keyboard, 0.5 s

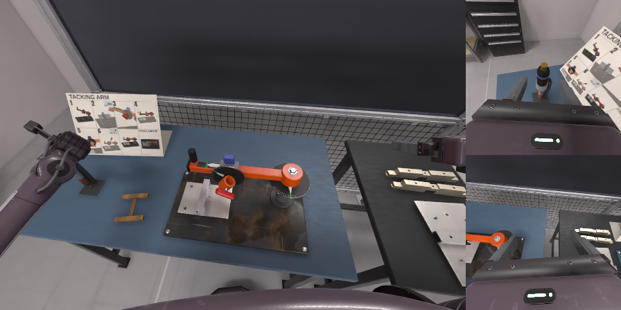R 429 313 292, 6 66 74, 99 -11 2, 110. L -582 490 413, -76 54 35, 42 0 91, 66. Base. Head -5 50. Camera 768, 0 77 64, 100 0 0

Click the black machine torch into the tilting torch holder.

L> a25 f18 w12 x3
